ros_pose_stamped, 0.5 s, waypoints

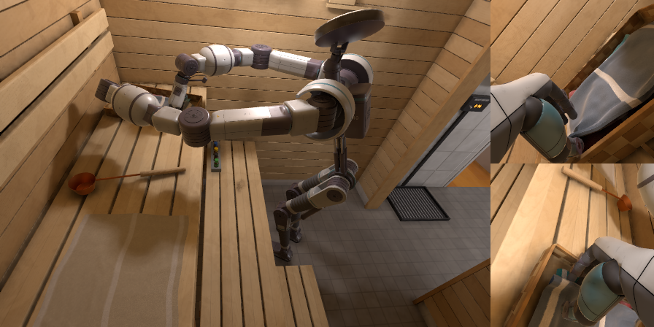R 728 309 493, 31 -19 -93, -22 94 -26, 36, tips 21 30 153, 30 86 155, 6 86 155. L 951 414 496, 35 -18 -92, -34 89 -30, 36, tips 21 -29 153, 30 -86 154, 6 -86 155. Base. Camera -86 1096 1230, 32 -65 -69, -84 -53 11
right_pose: {position: {x: 0.7278, y: 0.3092, z: 0.4927}, orientation: {x: -0.128, y: 0.975, z: -0.114, w: 0.142}}
right_gripper: {position: 0.0360}
right_thumb: {thumb_x: 0.0214, thumb_y: 0.0299, thumb_z: 0.1529}
right_index: {index_x: 0.0299, index_y: 0.0861, index_z: 0.1547}
right_middle: {middle_x: 0.0059, middle_y: 0.0864, middle_z: 0.1546}
left_pose: {position: {x: 0.9507, y: 0.4141, z: 0.4963}, orientation: {x: -0.196, y: 0.960, z: -0.127, w: 0.155}}
left_gripper: {position: 0.0361}
left_thumb: {thumb_x: 0.0211, thumb_y: -0.0295, thumb_z: 0.1529}
left_index: {index_x: 0.0299, index_y: -0.0857, index_z: 0.1545}
left_middle: {middle_x: 0.0056, middle_y: -0.0862, middle_z: 0.1547}
base: {forward: 0.0000, left: 0.0000, turn_left: 0.000}

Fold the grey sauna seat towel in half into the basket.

right_pose: {position: {x: 0.6906, y: 0.3272, z: 0.6334}, orientation: {x: -0.124, y: 0.975, z: -0.115, w: 0.142}}
right_gripper: {position: 0.0359}
right_thumb: {thumb_x: 0.0212, thumb_y: 0.0294, thumb_z: 0.1527}
right_index: {index_x: 0.0298, index_y: 0.0861, index_z: 0.1546}
right_middle: {middle_x: 0.0060, middle_y: 0.0862, middle_z: 0.1546}
left_pose: {position: {x: 0.9077, y: 0.4380, z: 0.6381}, orientation: {x: -0.196, y: 0.960, z: -0.127, w: 0.155}}
left_gripper: {position: 0.0362}
left_thumb: {thumb_x: 0.0211, thumb_y: -0.0294, thumb_z: 0.1533}
left_index: {index_x: 0.0298, index_y: -0.0858, index_z: 0.1544}
left_middle: {middle_x: 0.0057, middle_y: -0.0857, middle_z: 0.1551}
base: {forward: 0.0001, left: 0.0000, turn_left: 0.000}
